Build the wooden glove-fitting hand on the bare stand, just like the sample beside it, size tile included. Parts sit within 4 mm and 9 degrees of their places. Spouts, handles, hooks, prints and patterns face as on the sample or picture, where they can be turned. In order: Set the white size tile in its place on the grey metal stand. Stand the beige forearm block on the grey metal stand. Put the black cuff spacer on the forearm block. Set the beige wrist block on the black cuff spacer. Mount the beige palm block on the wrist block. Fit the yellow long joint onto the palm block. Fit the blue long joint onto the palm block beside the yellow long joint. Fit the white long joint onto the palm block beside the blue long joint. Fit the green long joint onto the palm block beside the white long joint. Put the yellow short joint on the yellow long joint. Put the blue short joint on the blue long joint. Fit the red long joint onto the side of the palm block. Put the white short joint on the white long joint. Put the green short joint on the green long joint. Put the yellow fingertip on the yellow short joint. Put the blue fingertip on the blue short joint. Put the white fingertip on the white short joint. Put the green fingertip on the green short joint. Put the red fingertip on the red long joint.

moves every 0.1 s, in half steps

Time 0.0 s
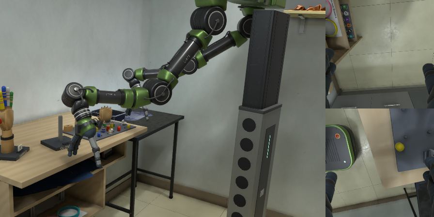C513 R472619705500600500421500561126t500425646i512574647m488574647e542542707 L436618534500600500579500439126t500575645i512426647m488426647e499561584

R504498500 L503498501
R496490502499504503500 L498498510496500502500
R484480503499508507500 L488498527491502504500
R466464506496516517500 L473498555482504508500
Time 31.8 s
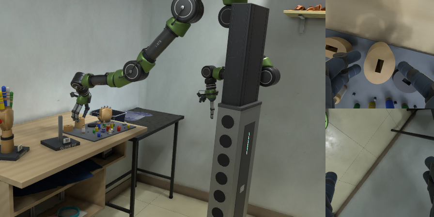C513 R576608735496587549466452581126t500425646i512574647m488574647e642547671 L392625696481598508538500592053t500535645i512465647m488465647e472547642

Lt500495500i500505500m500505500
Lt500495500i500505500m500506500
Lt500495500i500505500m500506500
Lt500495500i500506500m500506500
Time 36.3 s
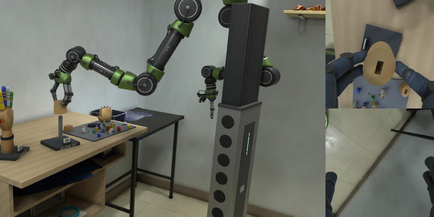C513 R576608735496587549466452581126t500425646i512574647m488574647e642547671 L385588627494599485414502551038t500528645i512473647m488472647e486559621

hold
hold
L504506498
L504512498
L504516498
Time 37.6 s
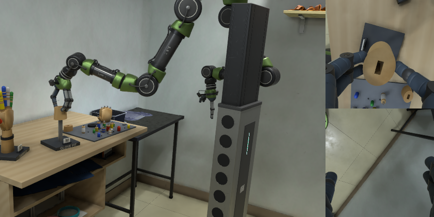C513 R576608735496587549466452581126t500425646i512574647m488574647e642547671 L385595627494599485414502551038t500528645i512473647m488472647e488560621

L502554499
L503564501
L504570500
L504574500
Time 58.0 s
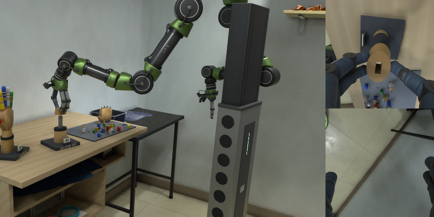C513 R576608735496587549466452581126t500425646i512574647m488574647e642547671 L385596627502600499423502564028t500522644i512478646m488477647e481557618

L500514500500496496500
L503516501m500515495
L503514501
L504514500
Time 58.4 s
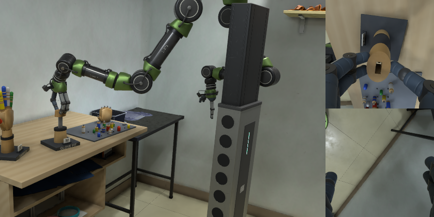C513 R576608735496587549466452581126t500425646i512574647m488574647e642547671 L384599627505600499422504562028t500522644i512478646m488477646e481556618

L504516500
L504522500
L503532501
L503544501
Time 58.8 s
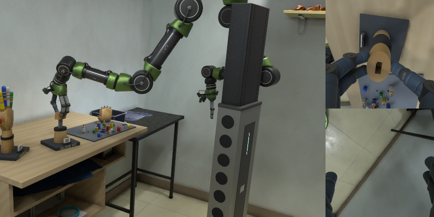C513 R576608735496587549466452581126t500425646i512574647m488574647e642547671 L385602627505600499422504562028t500522644i512478646m488477646e481557618

L502552499
L504548498
L504540500
L503528501
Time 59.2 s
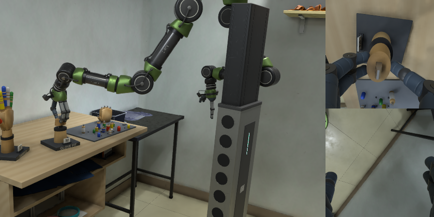C513 R576608735496587549466452581126t500425646i512574647m488574647e642547671 L385609627505600499422505562028t500522644i512478646m488477646e482557618

L503520501
L503514501
L503510501
L504506500
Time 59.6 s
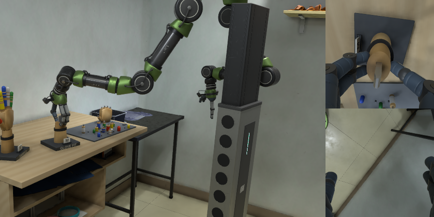C513 R576608735496587549466452581126t500425646i512574647m488574647e642547671 L385613627505600499422504562028t500522644i512478646m488477646e482557618

hold
hold
L502504499
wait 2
Lt500483494i500515495m500517494
Lt500480493i500517494m500519493
L502506499m500520493
L502508499
hold
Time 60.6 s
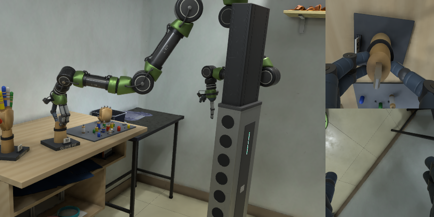C513 R576608735496587549466452581126t500425646i512574647m488574647e642547671 L384613627505600499422504562027t500522644i512478646m488477646e482557618

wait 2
L503506501t500490497i500509498m500510497
L503504501t500499500i500501500m500501500
L502502499t500501500i500499500m500499500
L502498499t500503500i500498500m500498500
L502484499t500504500i500497500m500497500
L503464503t500508500i500492500m500492500
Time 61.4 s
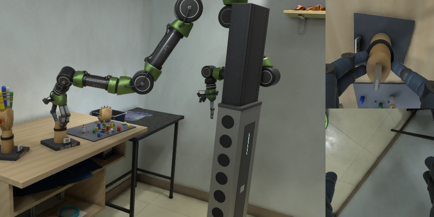C513 R576608735496587549466452581126t500425646i512574647m488574647e642547671 L384613627505600499422504562034t500525645i512475646m488474646e482557618

L511442521504500498500t500514501i500486500m500486500
L519428546506502498500t500512501m500489500
L532430580511502495500
L541438607516504491500
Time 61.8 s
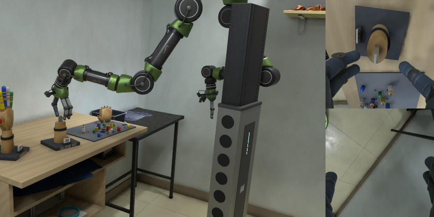C513 R576608735496587549466452581126t500425646i512574647m488574647e642547671 L386604632506600502422504563059t500538646i512462646m488462647e482557619

L547454626521504487500t500502500
L549466636524506485500
L550474639526506485500
L551480641526506485500
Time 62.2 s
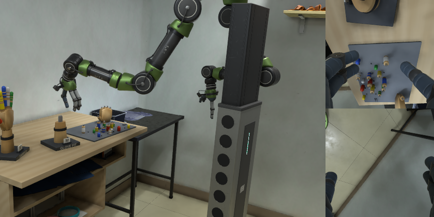C513 R576608735496587549466452581126t500425646i512574647m488574647e642547671 L393598652513598513424502565062t500540646i512462646m488461646e484558623

L553484641526506485500
L553488641526506485500
L553492641526506485500
L551494641526506485500
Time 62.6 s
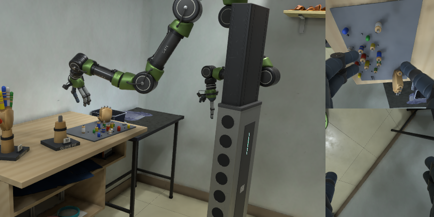C513 R576608735496587549466452581126t500425646i512574647m488574647e642547671 L401596674521595525426499567062t500540646i512462646m488461646e485558628

L551496641527506486500
L551498641527506486500
L553502641527506486500
L553504641526506485500
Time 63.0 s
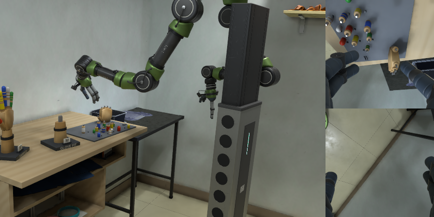C513 R576608735496587549466452581126t500425646i512574647m488574647e642547671 L409596696529588536428495570062t500540646i512462646m488461646e485557634

L553508641526506485500
L550514639526504485500
L548524634523504488500
L546536624519504490500
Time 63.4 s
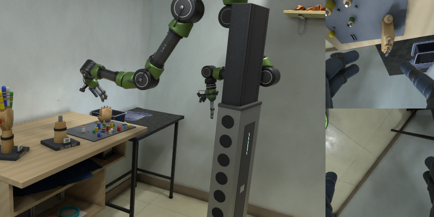C513 R576608735496587549466452581126t500425646i512574647m488574647e642547671 L417597718537580546430492571062t500540646i512462646m488461646e485556640

L535544594
L524546562
L513536531504500498500
hold
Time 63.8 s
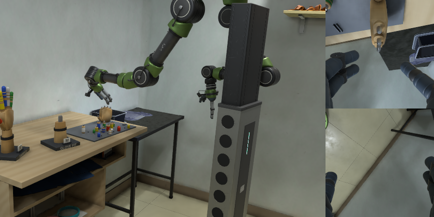C513 R576608735496587549466452581126t500425646i512574647m488574647e642547671 L421604731541577550431490571062t500540646i512462646m488461646e484554645

hold
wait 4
L501498497
hold
hold
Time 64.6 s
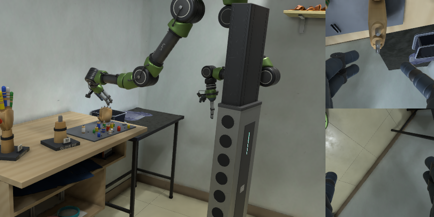C513 R576608735496587549466452581126t500425646i512574647m488574647e642547671 L421605731541576550431490571062t500540646i512461646m488461646e484554645

L503512497t500495500i500505500m500505500
L503526497501502502500
L503542497t500495500m500505500
L503550497501504502500t500495500i500505500m500505500
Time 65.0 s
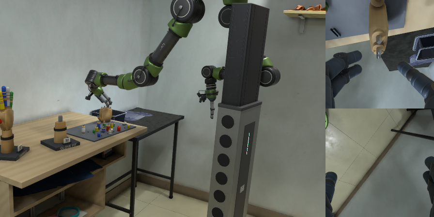C513 R576608735496587549466452581126t500425646i512574647m488574647e642547671 L421608731541576550431490572053t500536646i512466646m488466647e483553645

L501556497t500495500m500505500
L501558497t500495500i500504500m500505500
L501552497t500495500i500504500m500505500
L502542499500500500500t500495500i500504500m500505500
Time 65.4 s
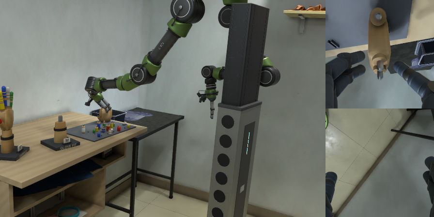C513 R576608735496587549466452581126t500425646i512574647m488574647e642547671 L421617731541576550432489573042t500530646i512470646m488471647e481551647

L504530498t500495500i500504500m500505500
L502520499t500495500i500504500m500505500
Lt500495500i500504500m500505500
Lt500495500i500504500m500505500
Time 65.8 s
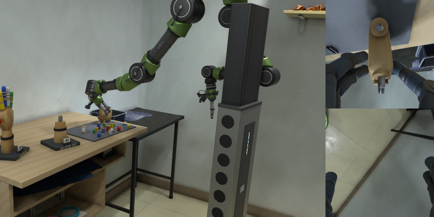C513 R576608735496587549466452581126t500425646i512574647m488574647e642547671 L421621730541576550432490573029t500523646i512475646m488478647e479550647

Lt500495500i500504500m500505500
Lt500495500i500504500m500505500
Lt500499500i500504500m500502500
L502496499t500496498i500502499m500503499
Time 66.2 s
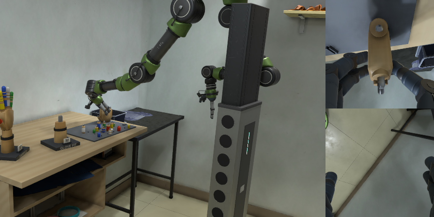C513 R576608735496587549466452581126t500425646i512574647m488574647e642547671 L421622731541576550432489573025t500521646i512478647m488481647e479550648

L504484498t500489496i500506498m500508497
L501468497t500482493i500511497m500512496
L498442490t500483493i500512496m500513495
L494420476i500513496m500514495
